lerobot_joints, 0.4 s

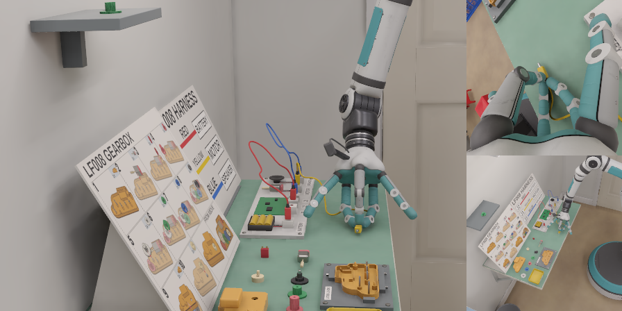R joints 10 63 100 77 40 27, 591 63 20, 19 60 -78, -24 -74 -63, 5, tips 0 -10 143, 98 -32 141, 8 8 144, -7 8 144, -99 -32 141. Torso joints 778. Camera 1033 1455 521, -14 -96 -24, -99 15 -4
{"j1.pos": 10.4, "j2.pos": 63.0, "j3.pos": 99.8, "j4.pos": 76.5, "j5.pos": 40.2, "j6.pos": 27.1, "grip.pos": 3, "thumb_x.pos": 0.0, "thumb_y.pos": -9.6, "thumb_z.pos": 143.3, "index_x.pos": 97.6, "index_y.pos": -31.7, "index_z.pos": 141.0, "middle_x.pos": 7.9, "middle_y.pos": 8.4, "middle_z.pos": 144.4, "ring_x.pos": -7.5, "ring_y.pos": 8.3, "ring_z.pos": 144.2, "little_x.pos": -98.8, "little_y.pos": -31.8, "little_z.pos": 140.8, "t1.pos": 777.9}

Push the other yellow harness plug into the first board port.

{"j1.pos": 8.6, "j2.pos": 65.4, "j3.pos": 92.3, "j4.pos": 62.7, "j5.pos": 45.0, "j6.pos": 32.3, "grip.pos": 2, "thumb_x.pos": 0.0, "thumb_y.pos": -9.5, "thumb_z.pos": 143.3, "index_x.pos": 90.8, "index_y.pos": -29.6, "index_z.pos": 145.0, "middle_x.pos": 6.0, "middle_y.pos": 7.6, "middle_z.pos": 143.5, "ring_x.pos": -5.7, "ring_y.pos": 7.8, "ring_z.pos": 143.5, "little_x.pos": -100.5, "little_y.pos": -32.7, "little_z.pos": 139.9, "t1.pos": 777.9}
